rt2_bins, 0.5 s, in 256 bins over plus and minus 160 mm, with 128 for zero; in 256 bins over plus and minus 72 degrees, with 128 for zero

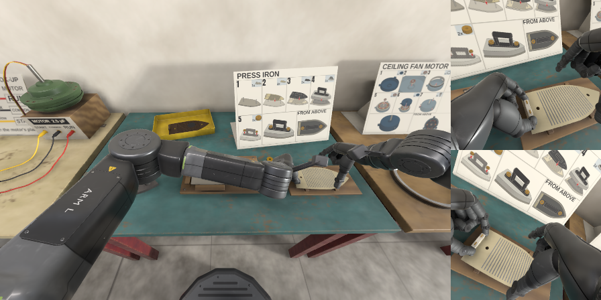R 459 -339 72, 0 11 -99, 100 1 0, 72, tips 15 -12 123, 15 106 123, 6 44 74, -10 40 66, -21 39 60. L 459 -243 37, 1 -61 -79, -100 -1 -1, 18, tips 15 -24 124, 15 -70 125, 6 -44 69, -10 -40 62, -21 -39 56. Base. Head 0 37. Camera 164 -3 480, 68 0 -73, 0 -100 0

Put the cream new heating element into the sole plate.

0 128 128 128 128 128 128 63 128 128 128 128 128 128 128 128 128 128 128 128 128 128 128 128 128 137 128 128 128 249 128 124 127 128 132 128 128 127 124 128 127 125 127 126 125 128 128 128 128 128
